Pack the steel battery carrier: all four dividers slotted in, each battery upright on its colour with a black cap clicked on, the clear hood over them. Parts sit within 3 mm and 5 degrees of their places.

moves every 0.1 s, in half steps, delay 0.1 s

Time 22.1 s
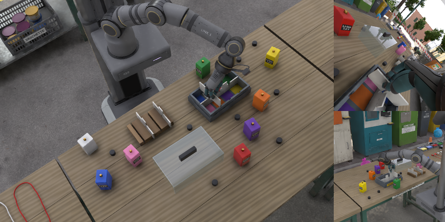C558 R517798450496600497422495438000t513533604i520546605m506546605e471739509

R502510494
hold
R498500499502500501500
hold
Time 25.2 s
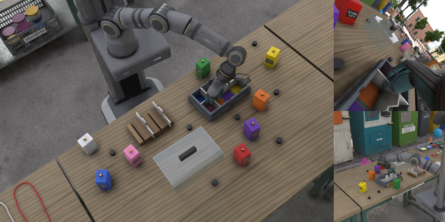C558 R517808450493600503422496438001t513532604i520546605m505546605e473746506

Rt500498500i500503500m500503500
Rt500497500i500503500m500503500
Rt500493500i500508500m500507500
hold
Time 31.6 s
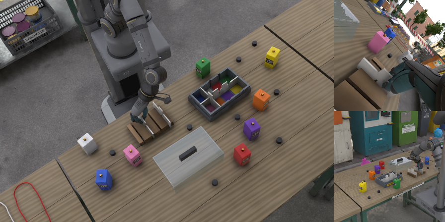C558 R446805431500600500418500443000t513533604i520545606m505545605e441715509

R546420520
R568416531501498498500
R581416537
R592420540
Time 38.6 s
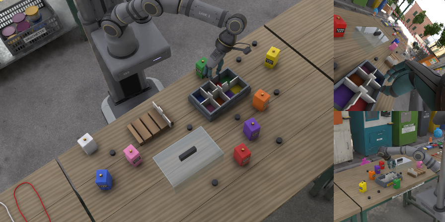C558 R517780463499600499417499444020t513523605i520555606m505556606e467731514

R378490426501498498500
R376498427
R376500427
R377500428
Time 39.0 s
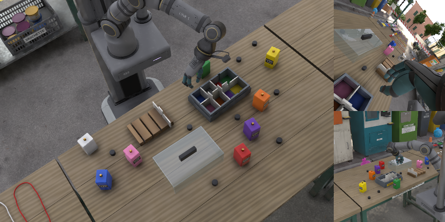C558 R499777452500600499418499443020t513523605i520555606m505556606e454720514

R380506427500498500500
R392526435
R412554447
R445582467
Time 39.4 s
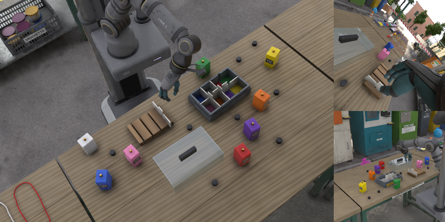C558 R478778439500600500418500442020t513523605i520555606m505556606e444715513

R474596484
R493590496500500500500
R498572499
R500542500
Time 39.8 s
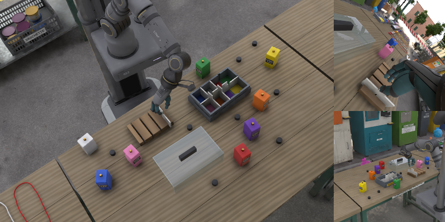C558 R468792434500600500418500442020t513523605i520555606m505556606e445717510

hold
R500504500
hold
hold
R498512501
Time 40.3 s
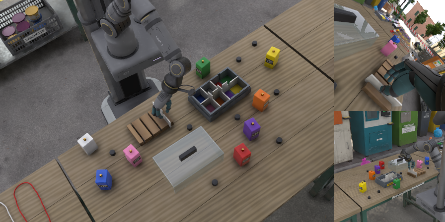C558 R468799434500600500418500442020t513523605i520555606m505556606e447718509

R498526501
R498536501
R499534502
R498524501
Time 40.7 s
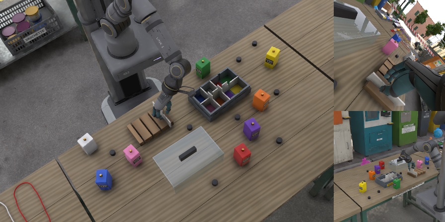C558 R468802434500600500418500442020t513523605i520555606m505556606e448719508

hold
hold
hold
hold
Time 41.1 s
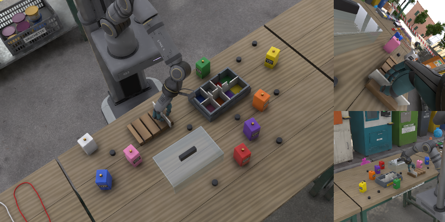C558 R468806434500600500418500442020t513523605i520555606m505556606e449720508

Rt500507500i500494500m500494500
hold
Rt500507499i499493499m500494499
Rt500506499i499493499m500493499
Rt500505500i500494500
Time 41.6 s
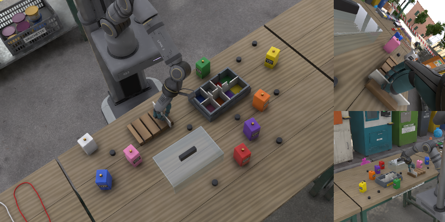C558 R468806434500600500418500442008t513529605i520550606m505550606e449720508

Rm500495500
Rt500501500i500499500m500499500
Rt500505498i499498499m500498499
Rt501509496i499497498m500497498
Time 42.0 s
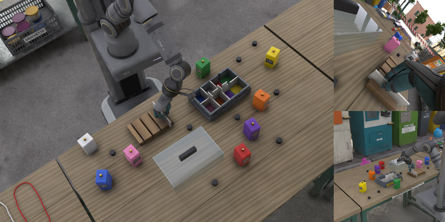C558 R468806434500600500418500442002t513531605i520545606m505546606e449720508

hold
R501488498t501509497i499495498m499495498
R501466498
R508442502500488500500
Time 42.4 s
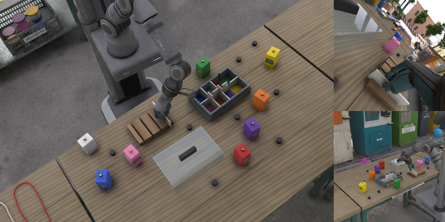C558 R468805434500600500418500442000t513533604i520545605m505545605e449720508

R521426513500468500500
R537420523500444500500
R550416529500428500500
R555416533500418500500
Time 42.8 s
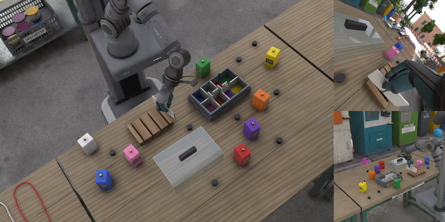C558 R471794436500600500429500430000t513533604i520545605m505545605e444715513

R558416536500414500500
R558422536500412500500
R558430536500412500500
R559446534502412501500
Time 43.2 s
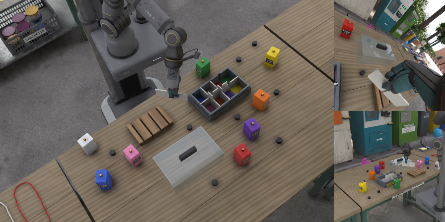C558 R483778443500600500479500402000t513533604i520545605m505545605e433709522

R561462535502412501500
R559480534500414500500
R558490536500414500500
R558496536500412500500
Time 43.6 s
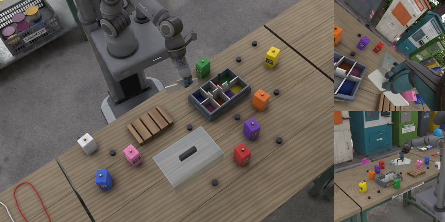C558 R492772449500600500526500403000t513533604i520545605m505545605e427708526

R559498534500412500500
R559500534501412498500
R559500534501412498500
R558500536500412500500
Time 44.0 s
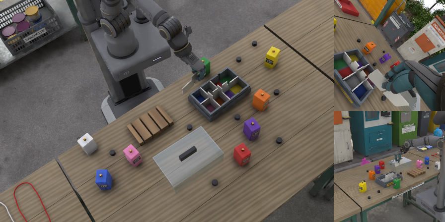C558 R504771456500600500575500434000t513533604i520545605m505545605e428708525

R559500534500410500500
R559500534502410501500
R559500534502410501500
R558502536501412498500
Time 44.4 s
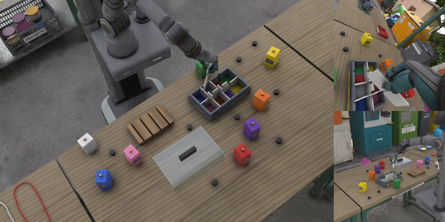C558 R514771462499600500597500476000t513533604i520545605m505545605e433710520

R558504536501412498500
R558512536501414498500
R559524534500414500500
R548550529500428500500
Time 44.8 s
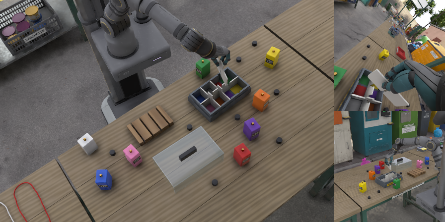C558 R526773469500600500593500536000t513533604i520545605m505545605e442716509

R532580518500452500500
R514594508500476500500
R503586503
R498562499501498498500
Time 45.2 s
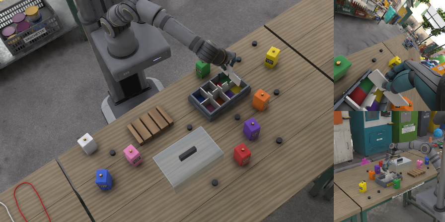C558 R531784472499600500580501560000t513533604i520545605m505545605e451725501

R498532499
hold
hold
hold
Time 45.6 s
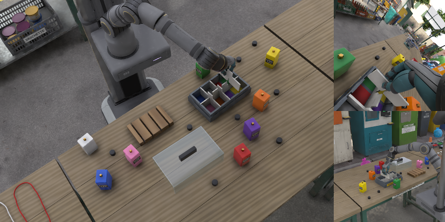C558 R531792473500600500579500561000t513533604i520545605m505545605e452726500

hold
hold
R496498499
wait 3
R498502499505498497500
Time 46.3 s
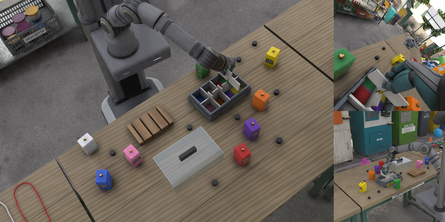C558 R531792473500600500579500561000t513533604i520545605m505545605e452726500

R498506499509496497500
R499518498509498497500
R501528498
R501528496502500499500
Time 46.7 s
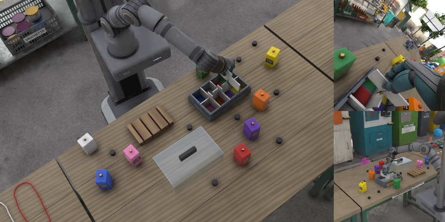C558 R531793473502600504578496562000t513533604i520545605m505545605e452727498

R502518494
R499514498495500496500
R495514503490500493500
R494510505490500493500
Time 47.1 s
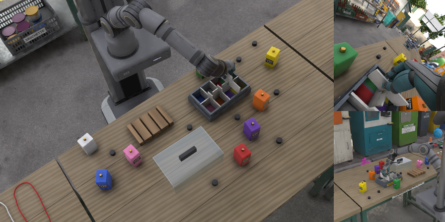C558 R531798472503600503578495562000t513533604i520545605m505545605e453729497

hold
hold
hold
R500510500498500501500
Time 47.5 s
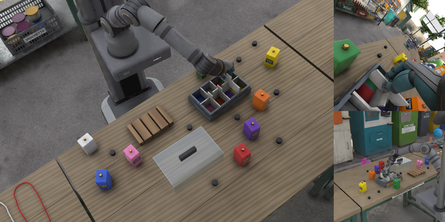C558 R531799473506600500578496562000t513533604i520545605m505545605e451727498

R500524500497500503500
R499534502497500503500
R498536499
R498530499
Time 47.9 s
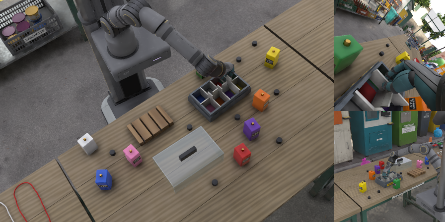C558 R531803473504600498578498562000t513533604i520545605m505545605e452728498

R498524499
R498514499
hold
hold
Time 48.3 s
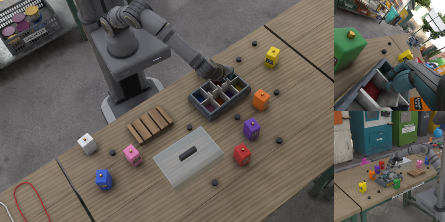C558 R531807473504600498578498562000t513533604i520545605m505545605e453729497

Rt500507498i499496499m500497498
Rt500502499i500499499m500499499
Rt500499500i500501500m500501500
Rt500499500m500501500
Rt500498500i500502500m500502500
Rt500498500i500503500m500503500
Rt500494500i500506500m500506500
Rt500494500i500508500m500508500
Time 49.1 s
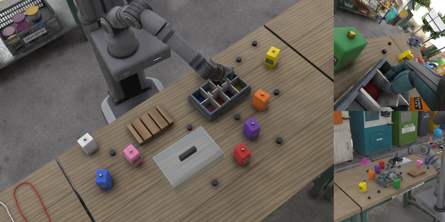C558 R531807473504600498578498562005t513530605i520547605m505547605e453729497

Rt500495500
hold
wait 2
R498496499
R498480499
